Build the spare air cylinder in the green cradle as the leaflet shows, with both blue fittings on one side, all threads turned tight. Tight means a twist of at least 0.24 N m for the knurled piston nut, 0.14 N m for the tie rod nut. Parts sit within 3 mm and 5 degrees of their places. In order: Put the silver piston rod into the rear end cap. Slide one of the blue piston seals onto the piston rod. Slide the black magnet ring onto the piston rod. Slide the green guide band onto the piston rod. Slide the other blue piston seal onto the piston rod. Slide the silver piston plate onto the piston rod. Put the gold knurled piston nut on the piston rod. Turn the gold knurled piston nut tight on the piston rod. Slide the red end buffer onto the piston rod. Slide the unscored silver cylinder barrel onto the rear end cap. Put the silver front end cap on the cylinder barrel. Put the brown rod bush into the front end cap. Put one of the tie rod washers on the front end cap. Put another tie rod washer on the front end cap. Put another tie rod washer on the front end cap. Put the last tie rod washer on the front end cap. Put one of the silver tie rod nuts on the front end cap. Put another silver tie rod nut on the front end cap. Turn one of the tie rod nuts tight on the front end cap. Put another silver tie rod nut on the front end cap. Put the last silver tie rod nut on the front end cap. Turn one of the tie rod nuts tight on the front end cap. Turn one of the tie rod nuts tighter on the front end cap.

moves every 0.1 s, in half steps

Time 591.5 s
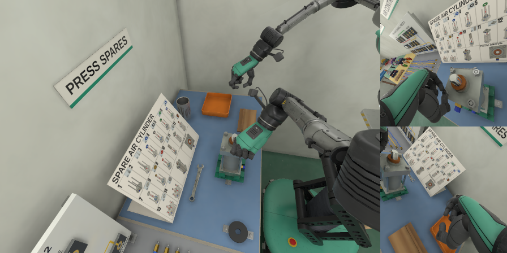C549 R542626413499600500401499484009t517530606i518564608m506544574r490540566l479539560e641555451 L532639335499600500592501540002t517467606i518442607m506457568r490460560l479461554e552555268

L498500501500590500500t501492496i501507496m500500497r500499497l500499498e513480427
L496500502500590500500t501492496i501508496m500500497l500499498
L498500501500584500500t502491496i502509496m500499498e519484435
L498500501500572500500t501493497i501507497
L501500502500542500500t500498499i500503499m500500501
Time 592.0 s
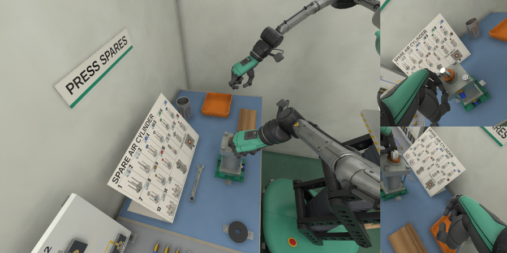C549 R542626413499600500401499484009t517530606i518564608m506544574r490540566l479539560e641555451 L532639336499600500593501463002t518466606i518442608m506456564r491459557l479459552e556550250

Lt500501500i500499500r500500501l500500501
Lt500502500
L500500500t500503500i500498499
Lt500503501i500498500
Lt500501500
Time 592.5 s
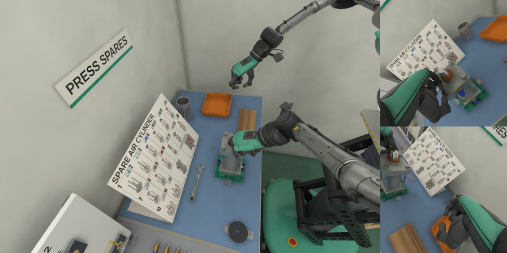C549 R542626413499600500401499484009t517530606i518564608m506544574r490540566l479539560e641555451 L532639336499600500590501457005t517469606i518439607m506456565r491459558l478459553e556550249

L500500500500496500500i500499500
L500500500501478497500i500499500m500500504r500500502l500500502
L500500500501456497500i499499500m500500506r500502503l500500503e489502532
L502502499500426500500m500500506r500500505l500500503
L502500499500402500500i500499500m500500505l500500503e479516580
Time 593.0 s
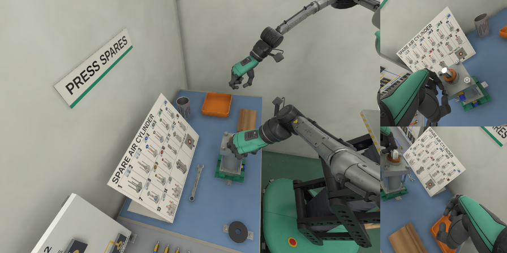C549 R542626413499600500401499484009t517530606i518564608m506544574r490540566l479539560e641555451 L532639336501600500598500480007t517469606i518438607m506457569r491461561l478459555e554552256

L503500501500392500500m500500502r499499503
L503498501497388499500m500500502r499500503l501501503e487532585
L504500500497388499500l500500501
L503500501498390501500l500501501e498534572
L503500501499398498500l500501501e502524562
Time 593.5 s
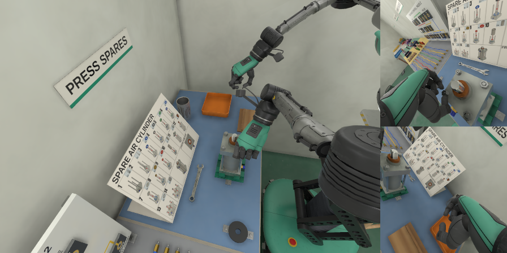C549 R542626413499600500401499484009t517530606i518564608m506544574r490540566l479539560e641555451 L533639336500600500560500580007t517469606i518437608m506457573r490460566l478460558e551560277

L503500501499412498500i500502500m500499501l501501501e504508549
L501500502500448500500i500505500
hold
Li500505500
L501500497500504500500i500505500
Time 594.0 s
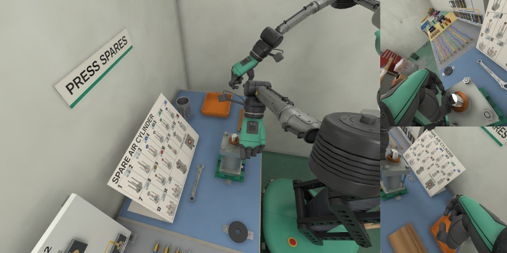C549 R542626413499600500401499484009t517530606i518564608m506544574r490540566l479539560e641555451 L533639336500600500523500597005t517469606i518441608m506456574r490460566l479461559e552561284

L501500497500518500500i500505500
L499500498500538500500t500498500i500501499
L497500499500566500500t501494498i501503497m500500498r500499498l500500498
L497500499500586500500t501491496i502507495m500500497r500500497e499468458
L499500498500588500500t501491496m500500497l501500497
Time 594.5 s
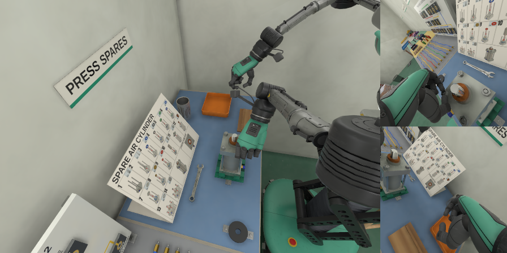C549 R542626413499600500401499484009t517530606i518564608m506544574r490540566l479539560e641555451 L533639336500600500557500582003t518467606i519443607m506456573r490460565l479461558e552557278

L499498498500578500500t500491496i501509496m500500497r500500497e502472454
L499498498500546500500i501509495m500500497r500500497l501499498
L499498498500516500500t500493497i501507497r500500498l500500498
Lt500498499i501502499m500500501r500500501l500500501
L500500500t500501500i501499500m500500502
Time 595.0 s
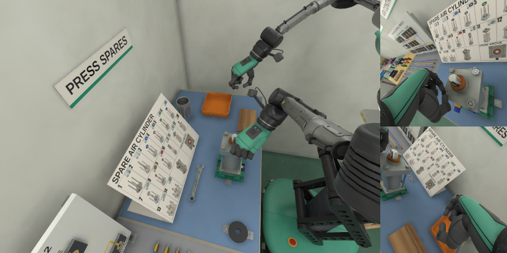C549 R542626413499600500401499484009t517530606i518564608m506544574r490540566l479539560e641555451 L532639336501600500588500547002t519467607i519443608m506456569r490460561l479461555e552553271

Lt500502500i500498500
Li500498499
Lt500503499i500498499
Lt500503500i500497500
Li500498500
Lt499499500i499497500m500500502r500500502l500500501
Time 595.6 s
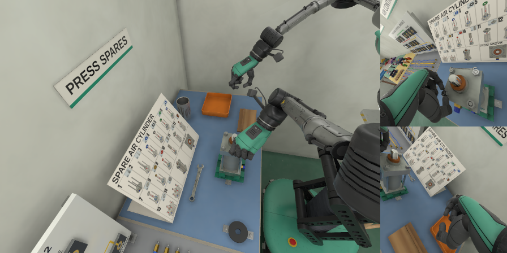C549 R542626413499600500401499484009t517530606i518564608m506544574r490540566l479539560e641555451 L532639336500600500588500548009t519471606i519439608m506456571r490460563l479461557e552553271

Lm500500503l500500502
Lr500500502
Lr500500502
Lt499500500i499500500m500500501l500500501
L502500499500496500500
L502498499500480500500
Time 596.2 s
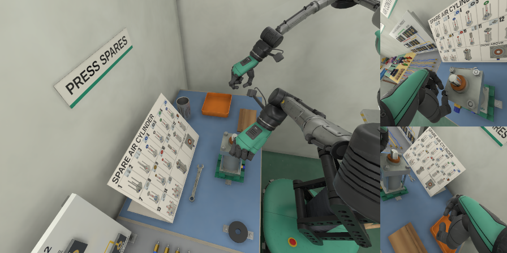C549 R542626413499600500401499484009t517530606i518564608m506544574r490540566l479539560e641555451 L532639335500600500586500551008t517470606i518437608m506456574r490460566l478461559e552553271

L503498501501460502500
L504498503501432502500e498522541
L504500503500412500500
L504500503499410498500e502528548
L503500501499420498500t500497500i500503500
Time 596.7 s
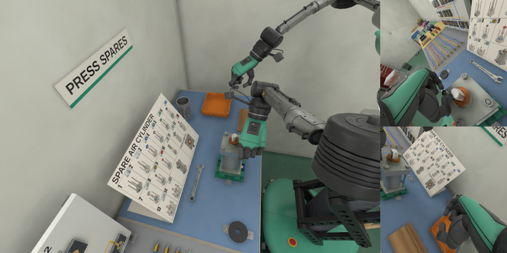C549 R542626413499600500401499484009t517530606i518564608m506544574r490540566l479539560e641555451 L533639336500600500533500594008t517470606i518437608m506456574r490460566l478461559e552560281

L502498499500454500500t500495500i500505500
L500500500500486500500
Lt500502500i500505500
L501500497500504500500i501505500
L499500498500516500500t500500499i500501499
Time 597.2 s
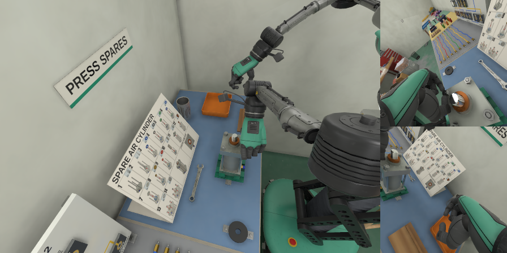C549 R542626413499600500401499484009t517530606i518564608m506544574r490540566l479539560e641555451 L533639336500600500523500597004t517469606i518443608m506456574r490460566l478461559e552562284

L499500498500532500500t501495498i501504497m500500498r500500498l501500499
L499500498500556500500t501491496i501507495m500500497r500500497l501500497
L497498499500574500500t501494498i501505497m500500497r500500497e499468467
Re500504500 L497498499501582502500t500496498i501504497m500500497r500500497l501500497
L497498499501582502500i501505497m500500497r500500497
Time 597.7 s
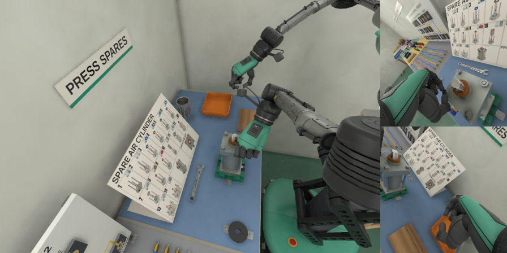C549 R542626413499600500401499484009t517530606i518564608m506544574r490540566l479539560e641555451 L533639335499600500575500567002t518466606i518442607m506456570r490460562l479461556e552556277

L496500502500582500500t499495498i501506497m500500497r500500497l500499498e504472449
L496500502500582500500t500495498i502507497m500500497r500500497l500500498
L498500501498576501500t500494497i501508496m500500497l500500498
L500500500498564501500i501508496m500500497r500499497l500499498e509482451
L501500502500538500500t500492496i502510495m500500497l500499498
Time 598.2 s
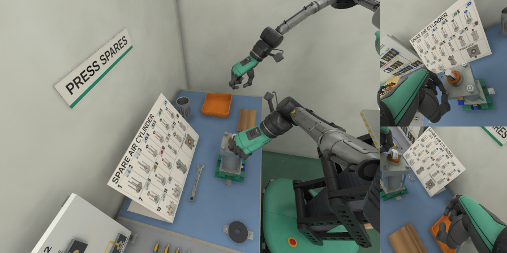C549 R542626413499600500401499484009t517530606i518564608m506544574r490540566l479539560e641555451 L532639336499600500600501505002t518466606i518442607m506456565r490460558l479459552e553550262

L501500502500514500500t500494498i502508497
Lt500498499i500503499m500500501r500501501l500501501
Lt500501500i499499500m500500502
Lt500502500
Lt500503500i500498499
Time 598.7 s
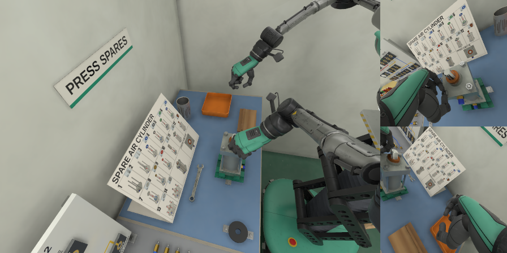C549 R542626413499600500401499484009t517530606i518564608m506544574r490540566l479539560e641556451 L532639336499600500600501502004t518467606i518441608m506456566r490460558l478460553e554549261

Lt500503500i500497499
hold
hold
Li500498500m500500504r500500502l500500502
Li500499501m500500506r500499505l501501504
Lm500500506r500500505
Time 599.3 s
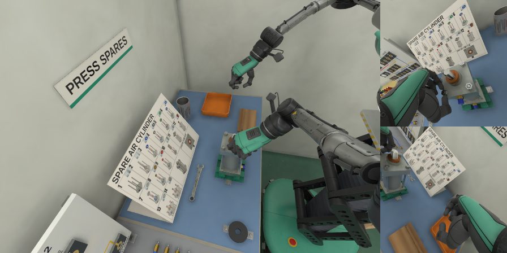C549 R542626413499600500401499484009t517530606i518564608m506544574r490540566l479539560e641556451 L532639336499600500600501502008t518470606i518437607m506456569r490460561l478461555e554549261

Lt500500501m500500504r500499503l501501503
Lr500500502l500500502
L499500498500496500500m500500502r500500502
L499500498501480497500l500500501
L502500499501458497500l500500501
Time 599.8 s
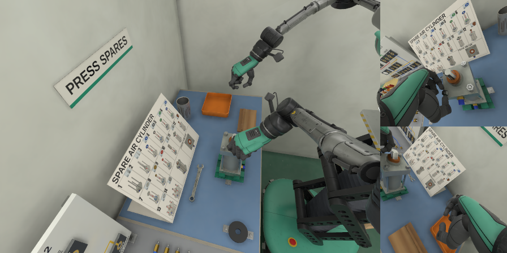C549 R542626413499600500401499484009t517530606i518564608m506544574r490540566l479539560e641555451 L532639336500600500600500509008t518470607i518437608m506456574r491460565l479461559e553550262

L502500499500428500500e491516558
L503500501500402500500
L504498503500392500500
L504500503499392498500e498536568
L503500501499400498500
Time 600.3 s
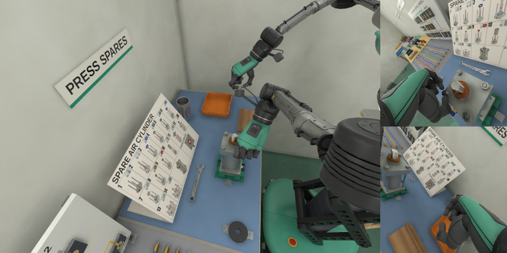C549 R542626413499600500401499484009t517530606i518564608m506544574r490540566l479539560e641555451 L533639336500600501558499582008t518470607i518437608m506456574r491460565l479461559e552558278

L503500501499416498500t500497500i500503500
L502500499500450500500t499495500i500505500
Li500505500
Lt500501500i501505500
L499500498500504500500i501505500
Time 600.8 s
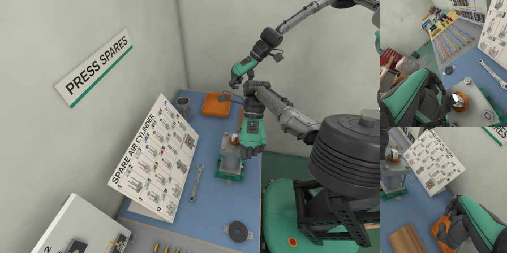C549 R542626413499600500401499484009t517530606i518564608m506544574r490540566l479539560e641555451 L533639336500600500521500598003t517468607i518442608m507456574r491460565l479461559e552562283

L499500498500518500500t500499498i500502498
L500500500500536500500t501494497i501504497m500500497r499499498l500499498
L499500498500562500500t501492496i501504496r500500497l501500497e498476479
L497500499500582500500t500496498i500503498m500500497r500500497l501499497
L496498497500590500500i500503498m500500497r500500497l501499498e500468451
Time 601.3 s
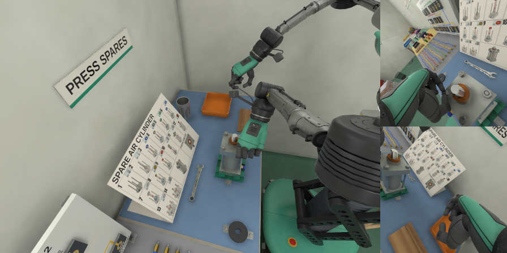C549 R542626413499600500401499484009t517530606i518564608m506544574r490540566l479539560e641556451 L533639336501600500561500580002t519467606i518442608m507456571r490460563l479461556e552558278

L496498497500592500500t499496498i501505497m500500497r500500497l501499498
L496500497501592502500i501506497m500500497r500500497l500500498e506468441
L497502499501592502500i501507496m500500497r500500497l500500498
L496500502500592500500t499495497i502508496m500500497l500500498e513474428
L498500501500590500500t499494497m500500497r500499498l500499498
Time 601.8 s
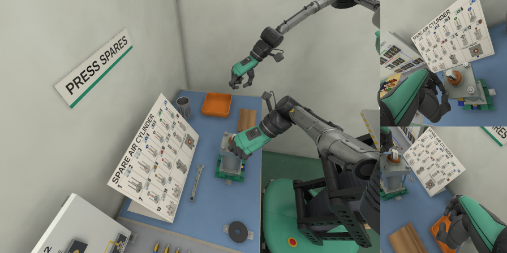C549 R542626413499600500401499484009t517530606i518564608m506544574r490540566l479539560e641555451 L532639336500600500600500504002t519466606i518442608m507456567r490460559l479460553e553550261

L498500501500584500500t499493497i502509495m500500497e517506422
Re500500500 L498500501500572500500r500499498l500499499
L500500500502544499500m500499498r499499499l500499499
L501502502502516499500t499495497i501507496m500499499
L501502502t500498499i501503499m500500501r500500501
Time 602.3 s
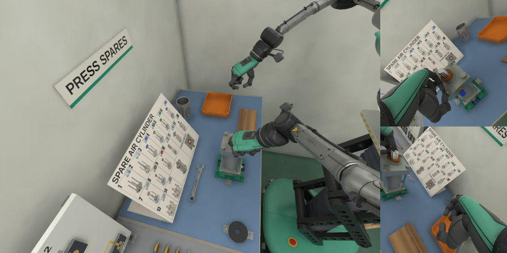C549 R542626413499600500401499484009t517530606i518564608m506544574r490540566l479539560e641556451 L531639336500600500589500454002t519466606i519442608m507455563r490459557l478458551e557550248

L503502501500500500500t500501500i500499500l500501501
Lt500502500
Lt500503501i500498500
Lt500503500i500498500
Li500497500
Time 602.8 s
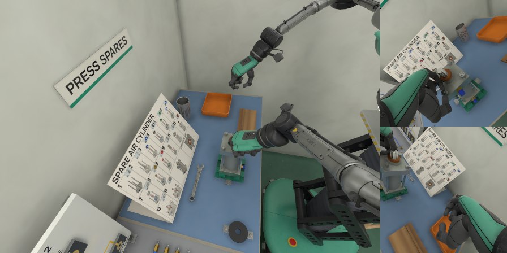C549 R542626413499600500401499484009t517530606i518564608m506544574r490540566l479539560e641556451 L532639336500600500589500453006t519469606i519439608m507456564r490459558l478459552e557550248

hold
Li500499500
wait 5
L498498501
hold
hold
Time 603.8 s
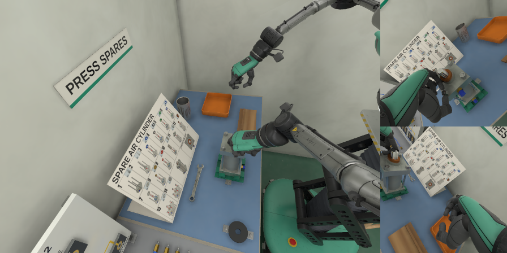C549 R542626413499600500401499484009t517530606i518564608m506544574r490540566l479539560e641556451 L532639336500600500589500454008t519470606i519438608m507456564r490459558l478459552e557550248

hold
L502502499500480500500
L502504499500454500500
L502504499500426500500i499499500m500501504r500501502l500500502
L502502499498404501500t499499501m500500506r500501504l500500503e478518580
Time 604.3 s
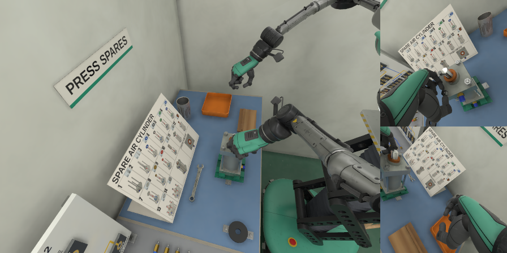C549 R542626413499600500401499484009t517530606i518564608m506544574r490540566l479539560e641556451 L532640336500600501600500494008t519470606i518437608m507457567r490459559l478459553e554553254

L504500500498392501500m500500506l500501503
L504498500500392500500m500500505l500500503e487528589
L504500500499400498500r500500502
L503500501499414498500i500503500m500500503r500500505l501501504
L503502501498448501500i501506500
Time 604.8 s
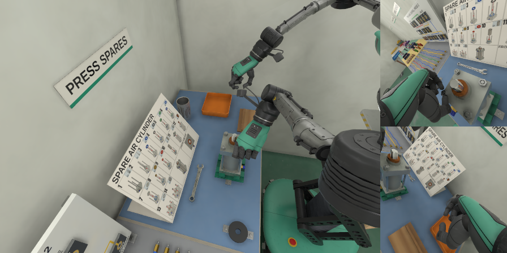C549 R542626413499600500401499484009t517530606i518564608m506544574r490540566l479539560e641556451 L533640336500600500567500574007t518469607i518438608m507457574r490460565l478460559e551561274

L502500499
Li501506500
Li500506500
L500500500t500496498i500504497r500500499
L501500502500502500500t501486493i502512491m500500497r500500497l500500498
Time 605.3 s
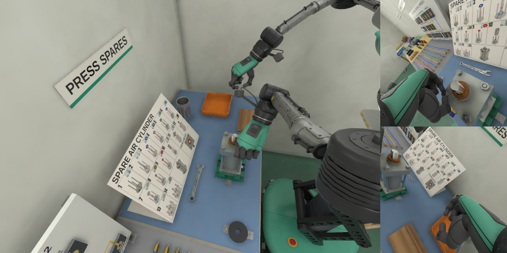C549 R542626413499600500401499484009t517530606i518564608m506544574r490540566l479539560e641556451 L532640336500600500565500576003t518468606i519444608m507456574r490460566l479461560e551562276

L501500502500510500500t502478487i504518485
L500498500500518500500t503477485i504521483m500500497r500500497l501500497e500488491
L498498501500530500500t503476485i503523482m500500497r500500497
L499498498500540500500m500500497l501499497
L499500498500544500500t503476484m500500497r500500497
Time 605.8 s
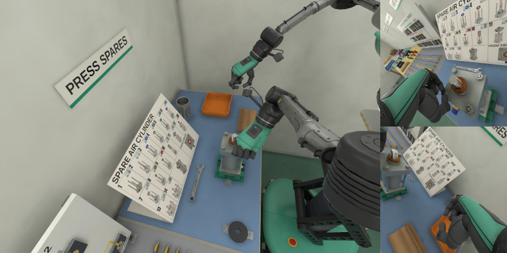C549 R542626413499600500401499484009t517530606i518564608m506544574r490540566l479539560e641556451 L532639336499600500583501556001t518466607i518443609m507456569r491460561l479460555e551559272

L499500498499544498500m500500497l500500498e503482470
L499500498499542498500m500500497r500500497l500500498
L500500500500536500500
L500500500500522500500m500500497r499499498l500499498
L500500500502510499500t501481489i504519487m500500498
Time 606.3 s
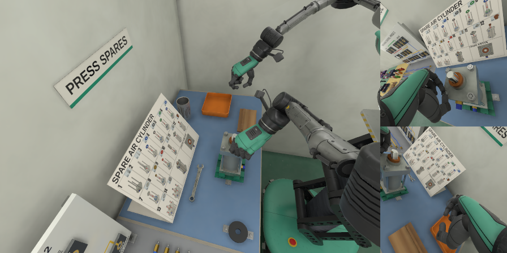C549 R542626413499600500401499484009t517530606i518564608m506544574r490540566l479539560e641555451 L532639336500600499595500530002t519466607i518443609m507456564r490460558l479459552e552556266

Lt500493496i501507496m500500501r500500501l501500500
L500500500500500500500t500501500i500499500l500501501
Lt500502500
Li500498500
Lt500503500i500498500
Lt499505501i499494499m500500501r500500501l501500501
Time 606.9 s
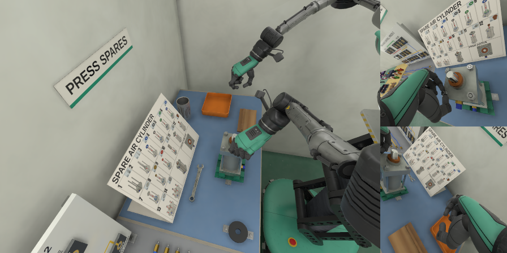C549 R542626413499600500401499484009t517530606i518564608m506544574r490540566l479539560e641555451 L532639336500600500596500529005t519469607i518441609m507456566r491460559l478460553e552556265

Lt499503500m500500505r500500502l500500503
Lt499499499i500497499m500500506l500500503
Lm499500506r500500502l500500503
Lt499498499r500500502l500500503
Li500501500l500500502
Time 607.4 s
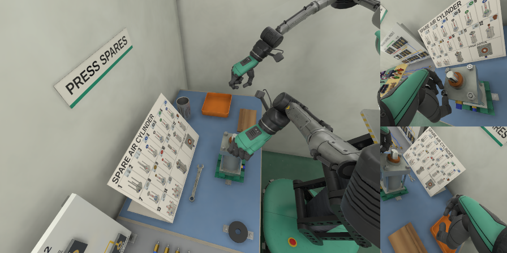C549 R542626413499600500401499484009t517530606i518564608m506544574r490540566l479539560e641555451 L532639336500600500596500529009t518470606i518436608m506457573r491460562l478460558e552556265

Lm500500501r500500502l500500502
Lr500500502
hold
Lr500500502
L502498499500492500500
L504496498500482500500l501501500
L503498501500472500500
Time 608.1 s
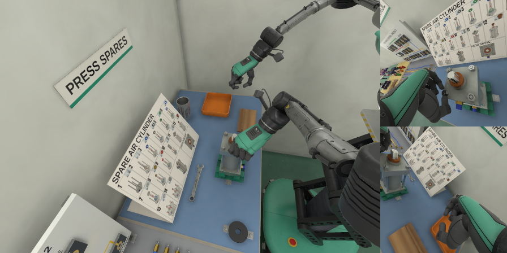C549 R542626413499600500401499484009t517530606i518564608m506544574r490540566l479539560e641555451 L532639335500600500593500536008t517470606i518437608m506457574r491460566l478461559e552557266

L503500501500468500500t500498500i500503499e497508526
L501500502500478500500t500495501i500505500
Lt500496500i500505500
Lt500497500i501505500
Lt500503499i500501499
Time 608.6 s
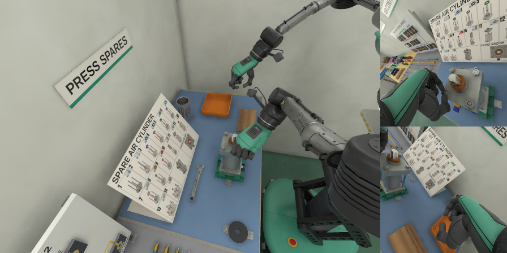C549 R542626413499600500401499484009t517530606i518564608m506544574r490540566l479539560e641555451 L533639336500600500587500550003t517466607i518441608m506457574r491460566l479461559e551558270

Lt501493496i502509495m500500499r499500499l500499499
L500500500500502500500t502483490i503516489m500500497r499500497l500500498
L500498500500508500500t503477486i505521484r500500497l501500497
L500498500501518502500m500500497r500500497l501500497
L498498501500530500500t503477485i505523483m500500497r500500497
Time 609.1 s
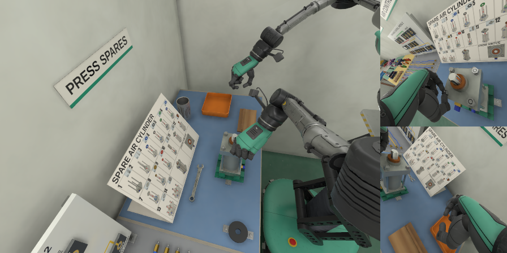C549 R542626413499600500401499484009t517530606i518564608m506544574r490540566l479539560e641555451 L533639336500600500590500544001t518465606i518442608m506457571r490460562l479461556e552557268

L498498501500540500500i505523483m500500497r500500497l500500498e504482473
L498500501500544500500m500500497r500500497l500500498
L498500501500544500500
L498500501500542500500m500500497r500499498l500499498
L499500503500538500500
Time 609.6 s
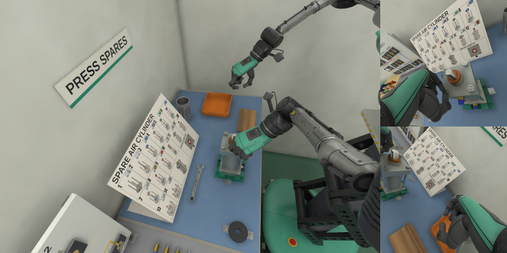C549 R542626413499600500401499484009t517530606i518564608m506544574r490540566l479539560e641555451 L532639335500600500600500507001t521465607i518442609m506457566r490460559l479460553e553554259

L499500503500524500500
Lt499482489i504519487m500499499r500499499
Lt499494496i501507496m500499500r499500500
Lt500501500i500499500m500500501r500501501
Lt500502500
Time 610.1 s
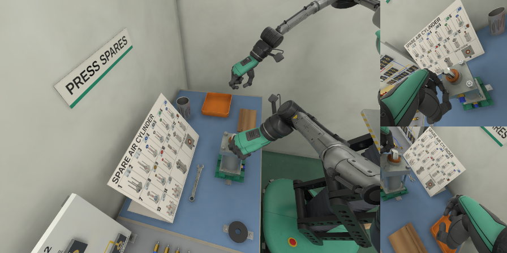C549 R542626413499600500401499484009t517530606i518564608m506544574r490540566l479539560e641555451 L532639335500600500600500496002t521465606i518441609m506456565r490460558l479460552e554554257

Lt500502500i500498500
Lt500503501i500498500
Lt500504500i499496499
Lt500502500
L500500500t499500499m500500503r500500502l500500502
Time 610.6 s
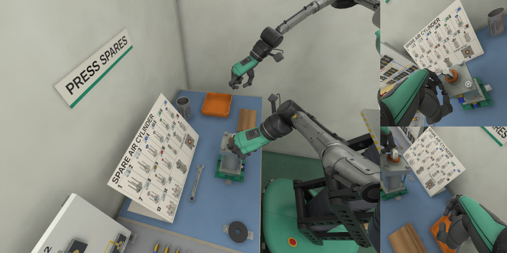C549 R542626413499600500401499484009t517530606i518564608m506544574r490540566l479539560e641555451 L532639336500600500600500496009t521470607i518436608m506456565r490460559l479460552e554554257

Lt498499500m500500506l500500503
Lt497500500m500500506r500500505l500501503
Li500501500m500500505r500499504l500500502
Lm500500502r500499503l500500502
Lt499500500m500500502r500500502l500500502
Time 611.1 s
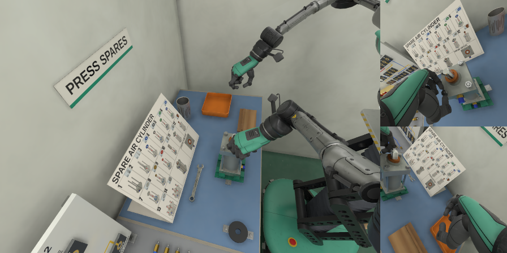C549 R542626413499600500401499484009t517530606i518564608m506544574r490540566l479539560e641555451 L532639336500600500600500496008t518470607i518436608m506457573r491460564l478460557e554554257

Lr500500502
L500500500500498500500l500500502
L502502499500484500500l501501502e498498514
L502502499500466500500
L500500500500448500500
L503500501500442500500t500497500i501504500
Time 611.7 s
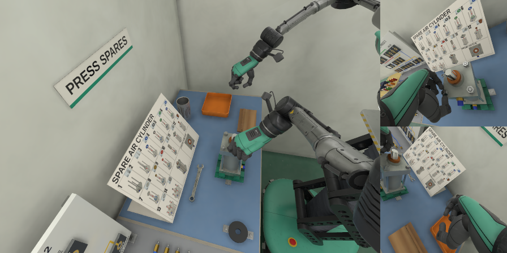C549 R542626413499600500401499484009t517530606i518564608m506544574r490540566l479539560e641556451 L532639336500600500598500520008t518469607i518436608m506457574r491460566l479461560e552555263

L502500499500460500500t500495500i501506500e496506536
hold
Lt500499500i501506500
Lt501498498i501505498
Lt501488493i502513492m500500498r499500498l500499498
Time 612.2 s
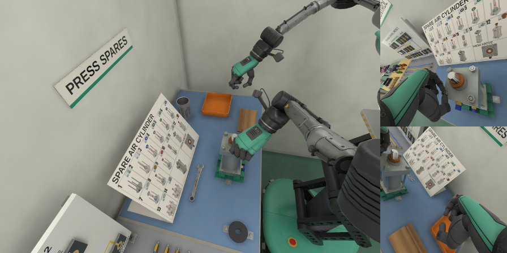C549 R542626413499600500401499484009t517530606i518564608m506544574r490540566l479539560e641555451 L532639336500600500593500537002t518467607i519442609m506457574r491460566l479461560e552556267

L502500499500504500500t502479486i504519485m500500497r500500497l500500497
L503500501500510500500t503477484i505521483m500500497r500500497l501500497
L500500500500516500500t503477484i506523482m500500497r500500497l501500497
L500500500500530500500t503476484m500500497r500500497
L500500500500540500500m500500497r500500497l500500498
